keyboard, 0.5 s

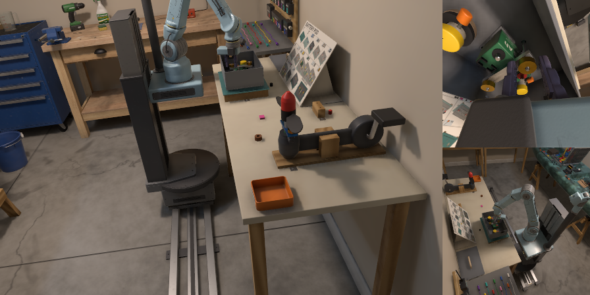R 2 589 1721, -1 100 0, -94 -1 34, 33. Base. Camera 1539, -6 52 85, 99 11 0

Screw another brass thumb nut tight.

> a3 w15 q61
